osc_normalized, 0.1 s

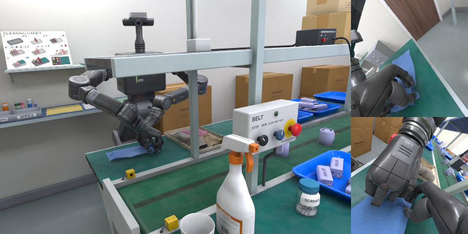R 514 -188 15, -7 2 -100, 8 100 1, 17, tips 15 30 124, 23 61 125, 6 64 125, -10 40 66, -22 40 59. L 426 -185 16, 6 -3 -100, -5 100 -3, 17, tips 15 -27 124, 24 -58 126, 6 -59 125, -10 -41 65, -22 -39 59. Base. Camera 1482 -620 461, -83 49 -27, 51 86 -5

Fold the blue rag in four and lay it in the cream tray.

[0.000, -0.004, -0.003, 0.000, 0.000, 0.000, 0.77, 0.000, 0.000, 0.000, 0.000, -0.007, 0.000, 0.000, -0.006, 0.000, 0.000, 0.000, 0.000, 0.000, 0.000, 0.000, 0.001, -0.006, 0.001, 0.000, 0.000, 0.000, 0.84, 0.002, -0.008, -0.001, 0.000, 0.015, 0.001, 0.000, 0.011, 0.001, 0.000, 0.000, 0.000, 0.000, 0.000, 0.000, 0.000, 0.000, 0.000]
